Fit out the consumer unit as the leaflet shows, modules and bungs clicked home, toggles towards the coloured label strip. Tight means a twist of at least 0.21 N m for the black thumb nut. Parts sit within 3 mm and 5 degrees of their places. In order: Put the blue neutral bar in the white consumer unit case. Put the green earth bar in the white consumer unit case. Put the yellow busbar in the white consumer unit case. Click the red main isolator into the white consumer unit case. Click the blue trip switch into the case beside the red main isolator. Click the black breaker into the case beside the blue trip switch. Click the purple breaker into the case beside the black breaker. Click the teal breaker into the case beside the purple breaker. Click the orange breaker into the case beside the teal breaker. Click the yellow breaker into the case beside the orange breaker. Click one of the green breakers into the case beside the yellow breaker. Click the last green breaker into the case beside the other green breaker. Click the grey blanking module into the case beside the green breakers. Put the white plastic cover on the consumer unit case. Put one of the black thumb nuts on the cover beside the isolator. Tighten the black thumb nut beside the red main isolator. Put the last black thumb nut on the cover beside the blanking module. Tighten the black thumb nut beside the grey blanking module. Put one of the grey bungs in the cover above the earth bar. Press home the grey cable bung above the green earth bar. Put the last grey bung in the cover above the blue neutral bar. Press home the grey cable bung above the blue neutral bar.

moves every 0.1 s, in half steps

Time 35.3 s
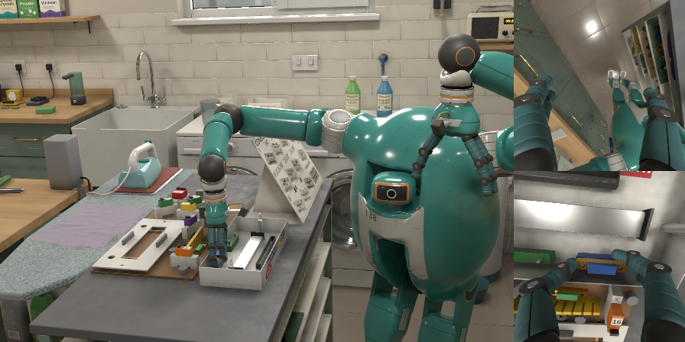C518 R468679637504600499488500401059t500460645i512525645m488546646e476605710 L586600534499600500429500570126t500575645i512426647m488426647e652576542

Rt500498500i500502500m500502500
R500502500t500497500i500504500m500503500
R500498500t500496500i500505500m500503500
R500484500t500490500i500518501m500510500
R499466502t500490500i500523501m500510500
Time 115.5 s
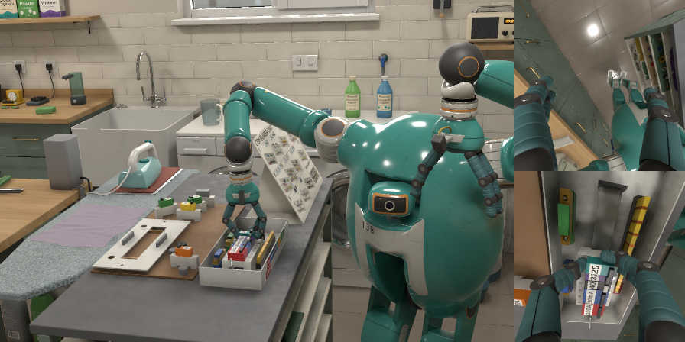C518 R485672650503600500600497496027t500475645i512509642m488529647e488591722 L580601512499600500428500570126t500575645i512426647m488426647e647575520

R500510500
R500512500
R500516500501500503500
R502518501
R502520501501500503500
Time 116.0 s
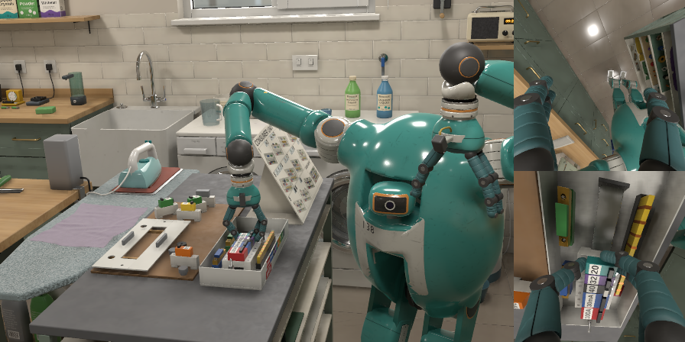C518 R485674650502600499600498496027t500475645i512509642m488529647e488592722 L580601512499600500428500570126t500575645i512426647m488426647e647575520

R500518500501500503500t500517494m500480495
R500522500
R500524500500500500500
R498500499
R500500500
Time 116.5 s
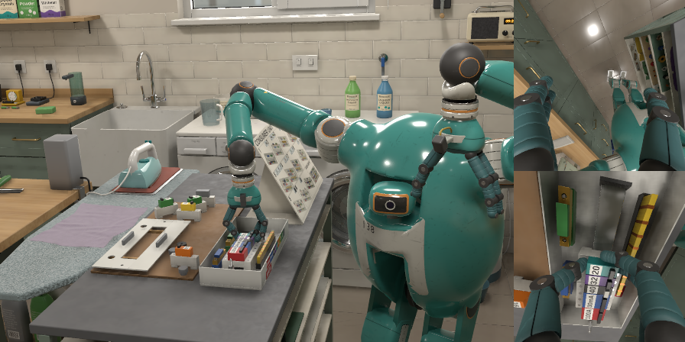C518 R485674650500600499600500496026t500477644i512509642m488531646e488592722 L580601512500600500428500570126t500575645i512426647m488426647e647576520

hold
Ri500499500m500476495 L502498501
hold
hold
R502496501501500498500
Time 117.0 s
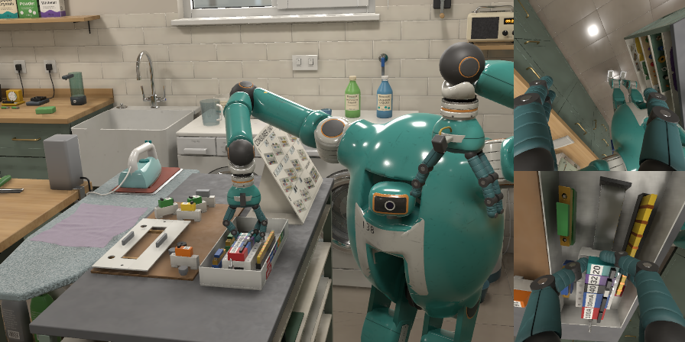C518 R485674650500600499600500496026t500477644i512508642m488531647e488592722 L580601512499600500428500570126t500575645i512426647m488426647e647575520

R502488501
R500486500500500496500
R498482499t500517494i500499500m500475493
hold
R500488500t500516494i500500501m500477493
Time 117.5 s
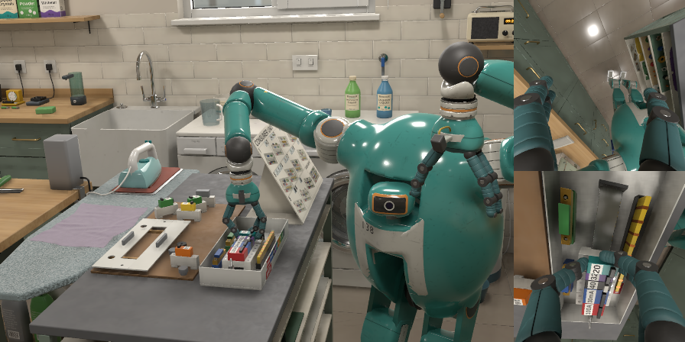C518 R485671650503600500600497496025t500477645i512508642m488531648e489591722 L580600512499600500428500570126t500575645i512426647m488426647e647575521

Rt500514496i500502501m500478494
Rt500513496
Rt500512496i500503500m500479494
Rt500511497i500502501m500480495
R500500500499500497500i500502501
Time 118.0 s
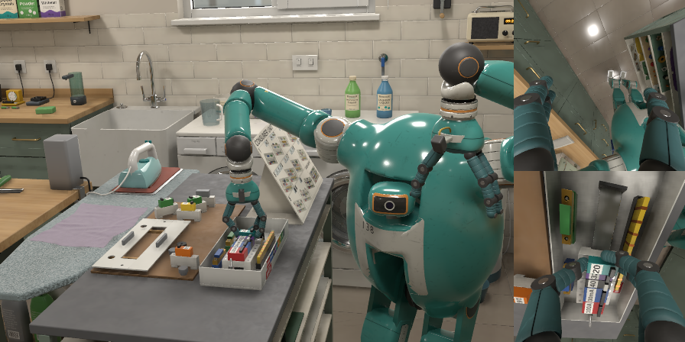C518 R485671650503600500600497496027t500477645i512510643m488531648e489591722 L580601512499600500428500570126t500575645i512426647m488426647e647575520

R499500502499500495500
R497502501t500512496
R497502501499498497500
R500504500t500511497
R500506500501500498500
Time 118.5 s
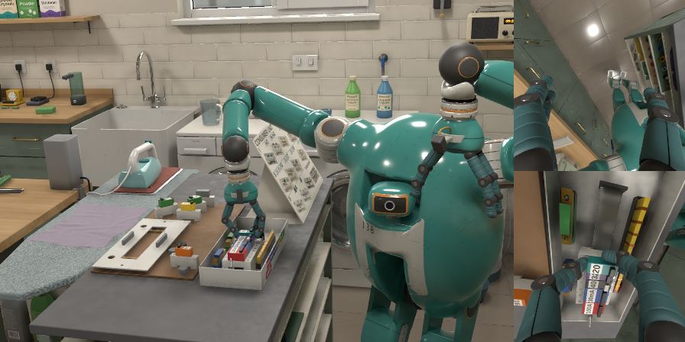C518 R484671651506600499600494497028t500476645i512511644m488531648e489591722 L580601512499600500428500570126t500575645i512426647m488426647e647575520

R500510500t500510497i500501500m500481495
R502512501
R502512501
R502514501
R502516501501500503500t500513496i500499499m500481495
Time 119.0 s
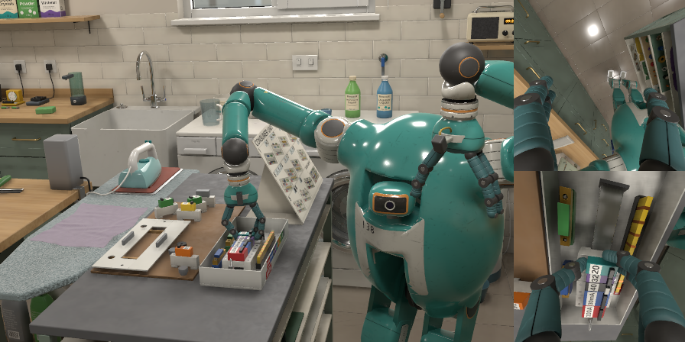C518 R484673650506600499600494496028t500475645i512512644m488530647e488592722 L580601512499600500428500570126t500575645i512426647m488426647e647575520

R502518501t500515495i500498499m500480495
R502520501t500516495i500497499m500478495
R502520501501500503500t500517494i500496499
R502524501t500518494m500476494
R502528501
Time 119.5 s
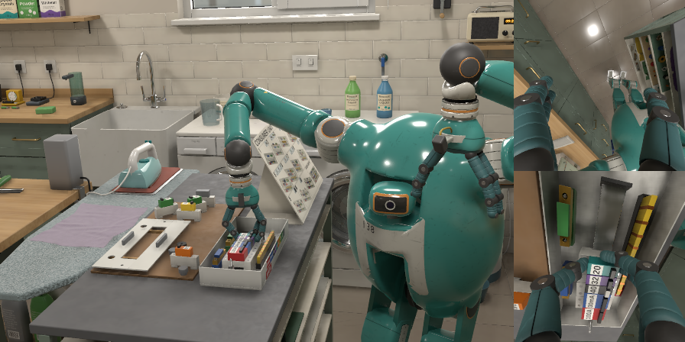C518 R484674650503600499600497496025t500478644i512508643m488531647e488592722 L580601512499600500428500570126t500575645i512426647m488426647e647575520

R497500501500500500500 L496500500
R499500502 L496500500
hold
R502502501
hold
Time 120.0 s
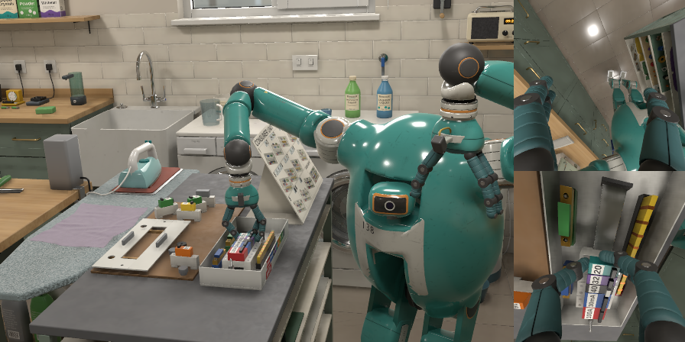C518 R484674650503600498600497496024t500479644i512508643m488532647e488592722 L580601512499600500428500570126t500575645i512426647m488426647e647576520

hold
R502494501501500498500
R502486501502500497500t500514495i500501500m500476494
R500480500500500496500t500514495m500477494
R500476500t500513496i500503501m500478495
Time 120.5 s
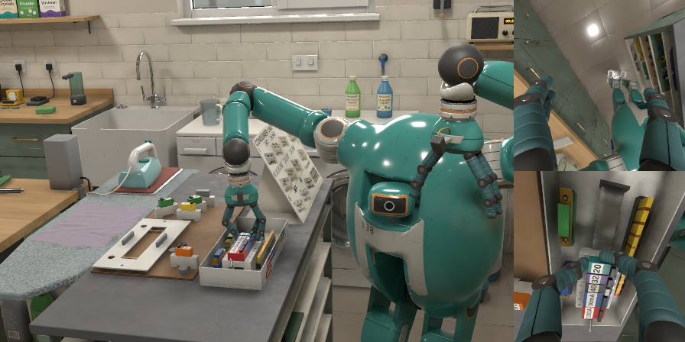C518 R484673651505600499600495496025t500477645i512508642m488532648e489591722 L580601511499600500428500570126t500575645i512426647m488426647e647576520

R500480500t500511496i500503501m500480495
R502492501501500498500i500503501
Rt500510497i500503501m500481496
hold
Rt500511496i500501500m500480495
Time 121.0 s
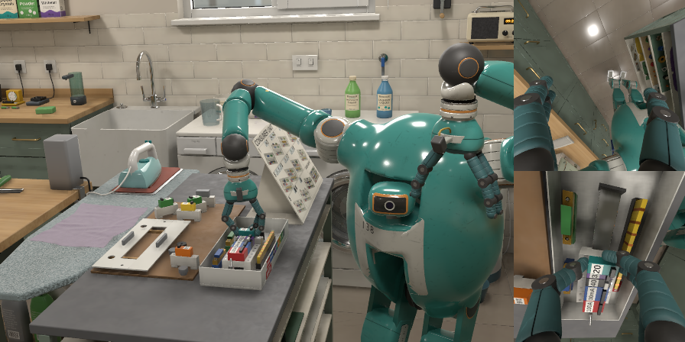C518 R484670651506600499600494496028t500477645i512512644m488531648e489591723 L580601511499600500428500570126t500575645i512426647m488426647e647575520

hold
R500502500
R498506499499500502500
R497510498
R498510499t500513496i500499500
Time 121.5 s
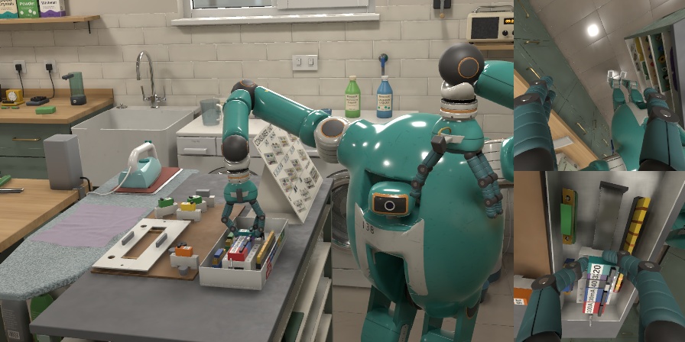C518 R484671651505600499600495496028t500477645i512512644m488531648e489591723 L580601512499600500428500570126t500575645i512426647m488426647e647575520

R500510500m500479495
R500510500
R500512500m500480495
R500498500
hold
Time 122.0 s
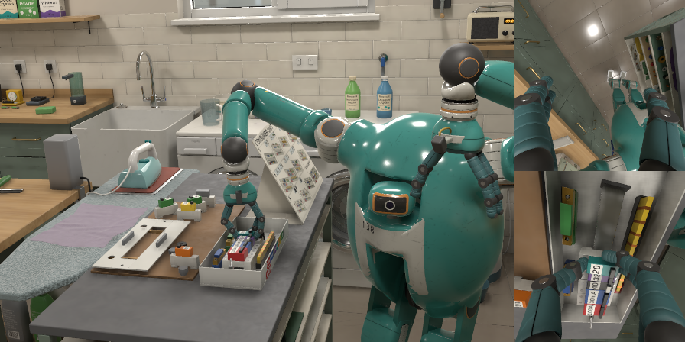C518 R484671651506600499600494496027t500477645i512511643m488531648e489591722 L580601512499600500428500570126t500575645i512426647m488426647e647576520

L500498500
hold
hold
hold
hold
R502498501
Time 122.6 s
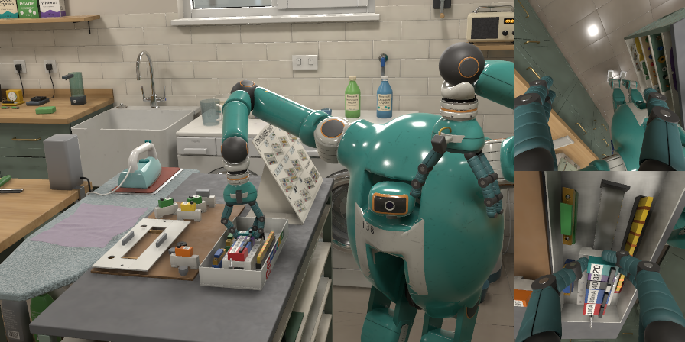C518 R484671650505600499600495496027t500477645i512511643m488531648e489591722 L580601512499600500428500570126t500575645i512426647m488426647e647575520

R503496499501500503500
R503496499501500505500
R504498500
R504500500501500503500
R502502501
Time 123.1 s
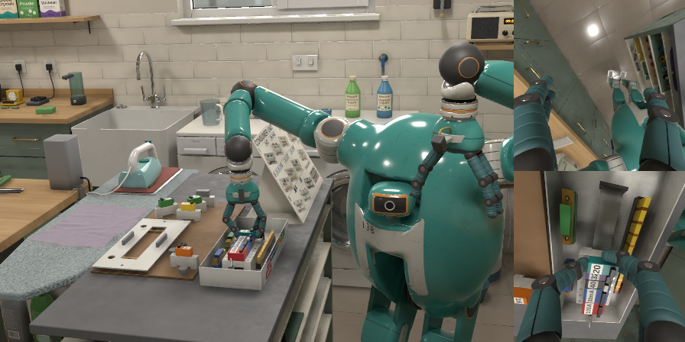C518 R485671651502600499600498496027t500477645i512511643m488531648e489591722 L580601512499600500428500570126t500575645i512426647m488426647e647575520

R500506500
R500510500
R500512500
R500512500
R502514501
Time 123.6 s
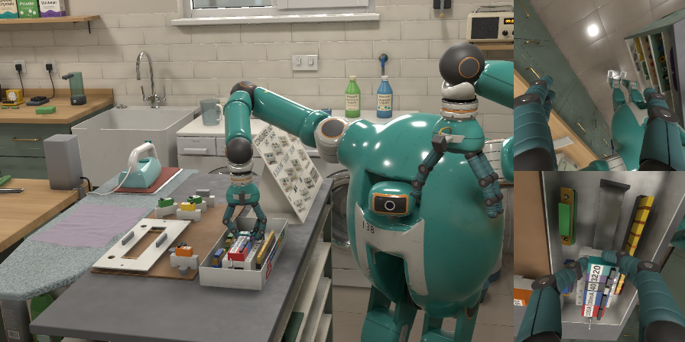C518 R484672650502600499600498496027t500477645i512511643m488531648e488592722 L580601512499600500428500570126t500575645i512426647m488426647e647575520

R502518501502500501500
R502520501501500503500
R502522501501500503500
R502522501501502503500t500513495i500498499m500478495
R502524501t500515495i500497499m500477495
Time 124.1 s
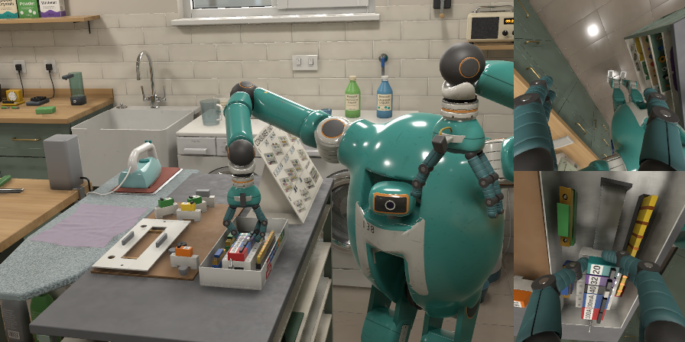C518 R485674651499600499600500496027t500477645i512511643m488531647e488592722 L580601512499600500428500570126t500575645i512426647m488426647e647575520

R498500499500500500500t500517494i500496499m500475495
R498500499i500497499
hold
Rm500474494 L502498501
hold
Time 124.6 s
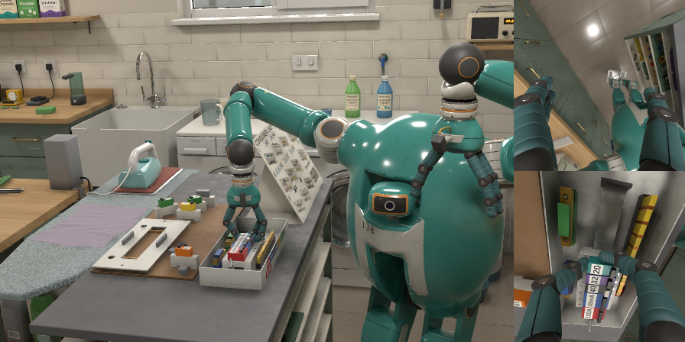C518 R484673651500600499600500496025t500478645i512507642m488532647e488592722 L580601512499600500428500570126t500575645i512426647m488426647e647575520

R500502500502500501500
Rt500515494i500501500m500476494
R500498500t500513495i500502501m500478495
R503490499501500498500t500513496i500503501
R501484498500500496500t500513496
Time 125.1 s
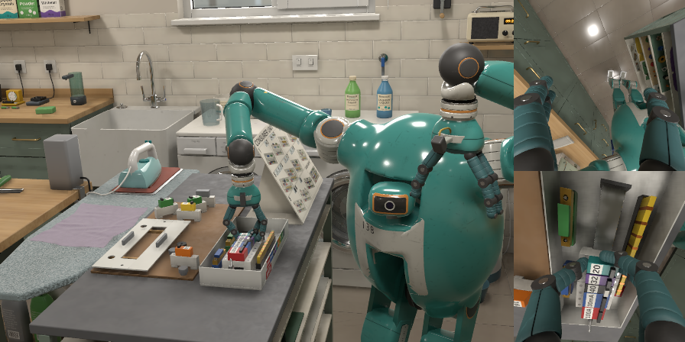C518 R485673651501600500600499496026t500477645i512509643m488531648e488592722 L580601512499600500428500570126t500575645i512426647m488426647e647576520

R500482500m500479495
R500482500t500512496i500502501m500480495
Rt500511496i500502501m500481495
Rt500510496i500503501m500482495
R498498499499500497500t500509497m500483496
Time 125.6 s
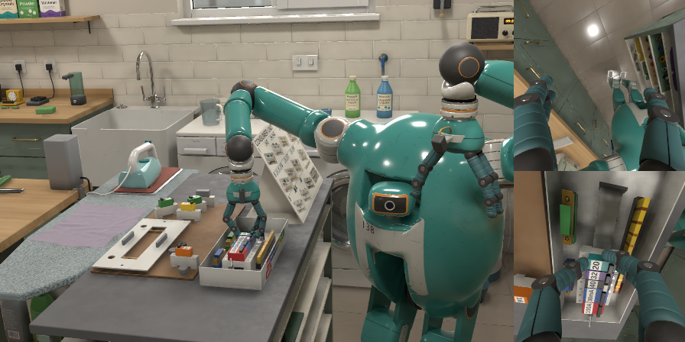C518 R485671651502600500600498496027t500476645i512511644m488530648e489591722 L580601512499600500428500570126t500575645i512426647m488426647e647575520

Ri500502501m500484496
R500498500500500500500t500510497i500501500m500483496
hold
Rt500509497m500485496
Rt500504499m500493499
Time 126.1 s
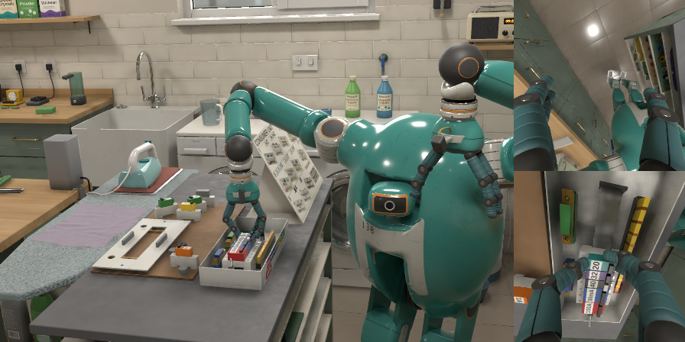C518 R485671650502600500600498496027t500477645i512513644m488529648e489591722 L580601512499600500428500570126t500575645i512426647m488426647e647575520

R500498500500502500500t500499500m500501500
Rt500498500i500502500m500502500
R500498500500500500500t500497500i500504501m500503500
R500498500t500496500i500505501m500504500
R500498500t500490500i500516502m500508499
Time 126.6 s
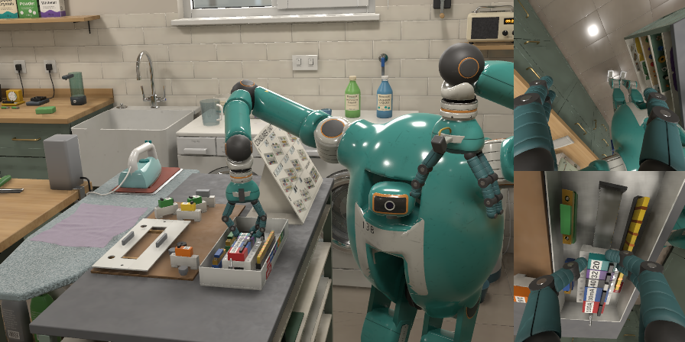C518 R485670650502600500600498496036t500473645i512517645m488534648e489591722 L580601512499600500428500570126t500575645i512426647m488426647e647575520

R500488500t500483500i500524502m500515498
R500476500t500477500i500530501m500519498
R489452495500506500500i500523501m500513499
R473428491502514501500i500514500m500505500
R447428479502522501500
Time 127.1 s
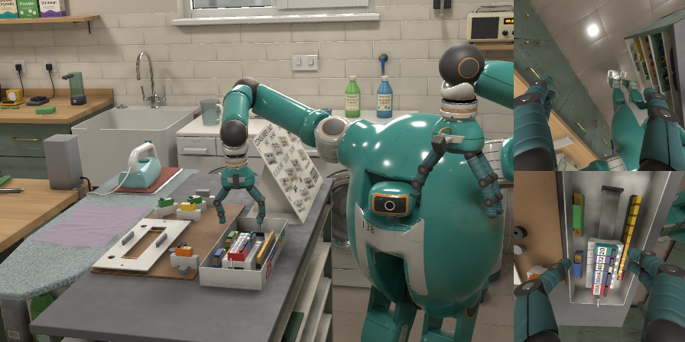C518 R480658649502600500599498489084t500449645i512548647m488551647e490589723 L580601512499600500428500570126t500575645i512426647m488426647e647575520

R419444467502528501500t500499500m500499500
R398468459502532501500
R389488455501534503500i500501500
R389502455501532503500
R393510456501530503500e460530436
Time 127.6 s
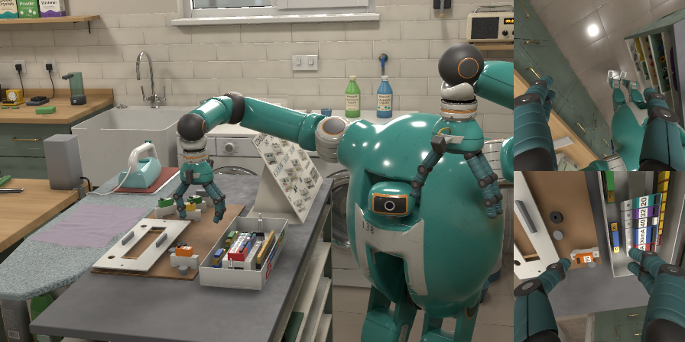C518 R453652638501600500592499460084t500449645i512550647m488550647e479597710 L580601512499600500428500570126t500575645i512426647m488426647e647576520

R416528465501524503500
R445546478500516504500
R473550491500510504500
R489536498
R496520500
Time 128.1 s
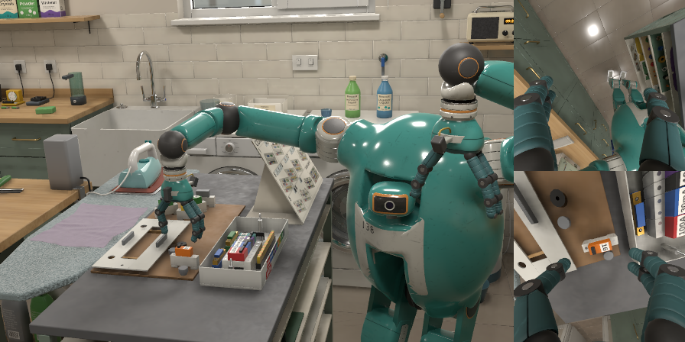C518 R442662634500600500587501450084t500449646i512550647m488550647e474603702 L580601512499600500428500570126t500575645i512426647m488426647e647575520

hold
hold
hold
hold
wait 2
R503518499501500498500t500506500i500495500m500495500
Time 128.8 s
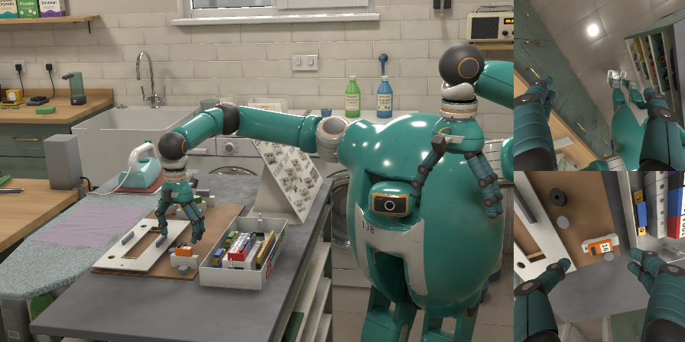C518 R442663634499600500587501450084t500449645i512550647m488550647e474603702 L580601512499600500428500570126t500575645i512426647m488426647e647575520

R504536500t500512500i500488500m500489500
R504544500m500489500
R503540499498500499500t500508500i500488500m500489500
R503534499t500504500i500488500m500488500
R502526501t500508500i500488500m500488500
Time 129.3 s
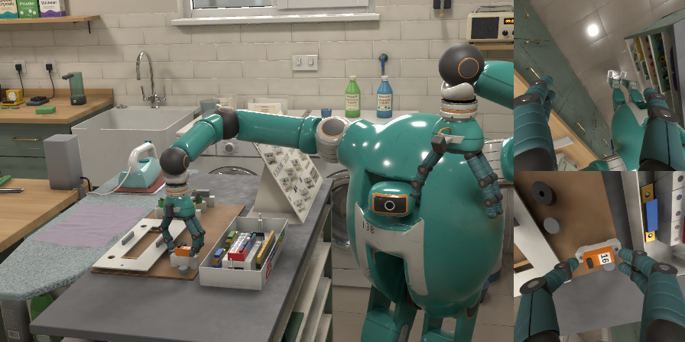C518 R443673634500600500587500450056t500461646i512533647m488535647e474606702 L580601512499600500428500570126t500575645i512426647m488426647e647575520

R500514500t500511500i500488500m500488500
Rt500512500i500493500m500489500
Rt500512500i500494500m500494500
Rt500501499i500498499m500499499
Rt500506498i500491498m500496498
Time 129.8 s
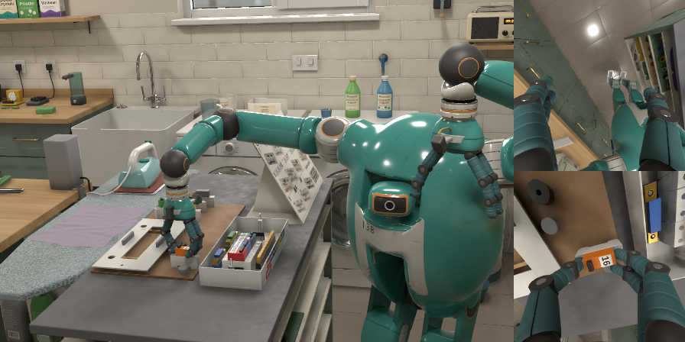C518 R443674634500600500587500450037t500471646i512528648m488524647e473607702 L580601512499600500428500570126t500575645i512426647m488426647e647575520

Rt500513495i500485495m500491496
Rt500519494i500482495m500487496
hold
Rt500518494i500480494m500493498
R500498500i500478493m500496499
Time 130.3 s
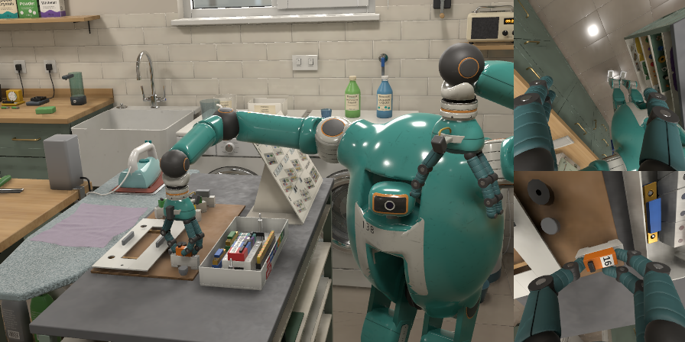C518 R443674634500600500587500450028t500474645i512528647m488511642e474607702 L580601512499600500428500570126t500575645i512426647m488426647e647575520

R500486500500502500500t500517495i500477493
R500466500500508500500
R500436500500530500500
R502414501503552499500
R505404503503568499500
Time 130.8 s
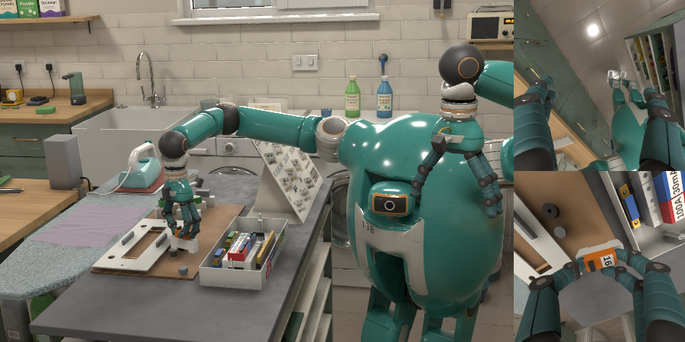C518 R443659634500600500570500428027t500474645i512528647m488509642e474603702 L580601512499600500428500570126t500575645i512426647m488426647e647575520

R512406507501576498500
R520416513500578500500
R532428517500578500500e515468518
R544442524501578498500e519466526
R551454529501580498500
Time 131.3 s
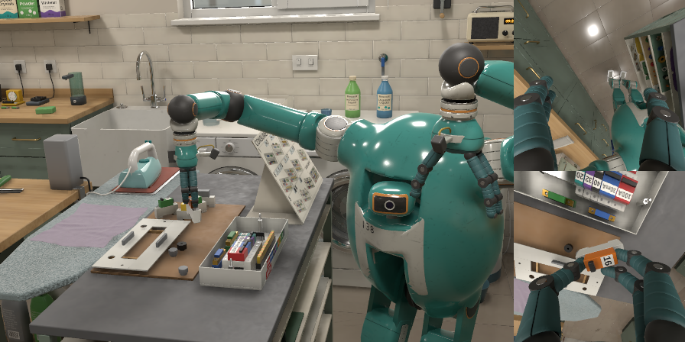C518 R452639638500600500504500400027t500474645i512528647m488509642e478595706 L580601512499600500428500570126t500575645i512426647m488426647e647575520

R558468531501580498500
R562476533501580498500
R564488534501580498500
R562496533501578498500
R564504534501578498500
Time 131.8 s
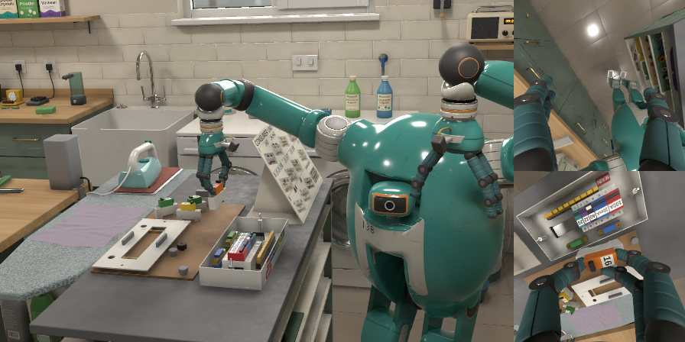C518 R468635647500600500436500423027t500474645i512528647m488509642e486589717 L580601512499600500428500570126t500575645i512426647m488426647e647575520

R562510536501580498500
R561520535501580498500
R560532532499580497500
R553548528499580497500
R545562525501580498500
